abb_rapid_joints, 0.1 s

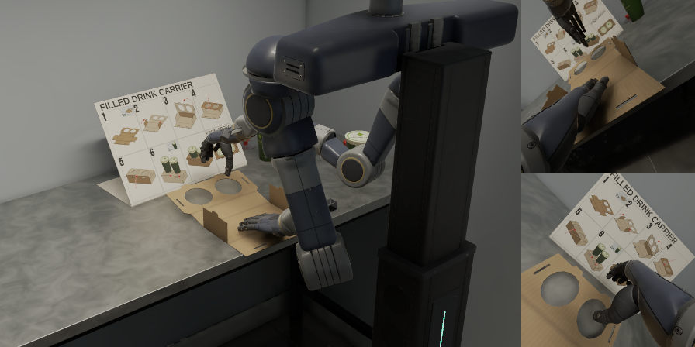R joints -26 31 11 69 -10 -51 4, 631 -24 944, 20 3 -98, 96 21 20, 72, tips 15 6 125, 21 91 126, 4 94 125, -12 95 122, -28 93 108. L joints 10 -22 -45 90 -59 -40 62, 346 3 817, 21 -3 -98, -98 1 -21, 29, tips 56 -104 74, 27 -142 97, 4 -154 101, -18 -144 98, -40 -123 86. Torso joints 705. Base. Camera -811 948 1727, 71 -56 -42, -62 -79 -1
T_ROB_R: MoveAbsJ [-26.1,31.0,11.0,68.5,-9.8,-50.7,4.1], vmax, fine, tool0;
T_ROB_R: g_MoveTo 71.5;
T_ROB_R: Set_thumb [15.1,5.9,125.4];
T_ROB_R: Set_index [21.1,91.1,125.6];
T_ROB_R: Set_middle [3.8,93.7,125.1];
T_ROB_R: Set_ring [-12.5,95.0,121.6];
T_ROB_R: Set_little [-27.5,93.3,107.7];
T_ROB_L: MoveAbsJ [9.8,-21.8,-45.4,90.4,-58.6,-39.8,62.1], vmax, fine, tool0;
T_ROB_L: g_MoveTo 29.3;
T_ROB_L: Set_thumb [56.0,-103.8,74.4];
T_ROB_L: Set_index [26.7,-142.4,97.0];
T_ROB_L: Set_middle [4.2,-153.8,101.4];
T_ROB_L: Set_ring [-17.8,-144.3,97.7];
T_ROB_L: Set_little [-40.1,-122.7,85.5];
Set_torso [705.2];
Set_base [0.0,0.0,0.0];

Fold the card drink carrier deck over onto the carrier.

T_ROB_R: MoveAbsJ [-24.0,38.0,10.5,59.7,-5.9,-56.9,-1.5], vmax, fine, tool0;
T_ROB_R: g_MoveTo 79.7;
T_ROB_R: Set_thumb [15.1,-0.7,124.6];
T_ROB_R: Set_index [21.1,94.1,124.8];
T_ROB_R: Set_middle [3.8,93.8,125.1];
T_ROB_R: Set_ring [-12.5,94.8,121.6];
T_ROB_R: Set_little [-27.8,96.5,106.3];
T_ROB_L: MoveAbsJ [10.4,-20.7,-45.8,89.8,-52.7,-41.9,58.2], vmax, fine, tool0;
T_ROB_L: g_MoveTo 14.4;
T_ROB_L: Set_thumb [56.0,-104.2,74.6];
T_ROB_L: Set_index [26.7,-143.4,97.1];
T_ROB_L: Set_middle [4.2,-135.3,117.4];
T_ROB_L: Set_ring [-17.7,-141.5,101.2];
